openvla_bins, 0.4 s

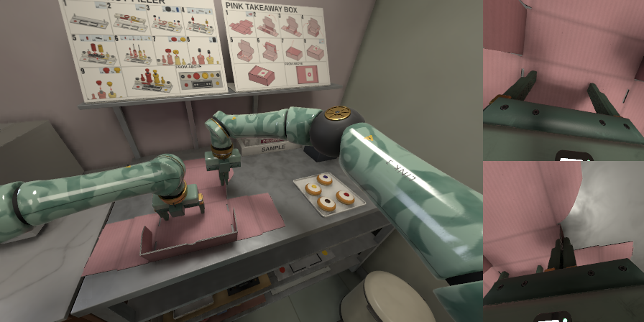R -63 74 584, -2 82 58, 97 -12 20, 3. L -180 164 510, -6 65 76, 97 -14 19, 99. Base. Head -18 35. Camera 443, 0 -82 -57

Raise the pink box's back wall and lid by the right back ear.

130 128 118 139 126 130 9 128 128 128 128 128 128 231 128 128 128 128 128
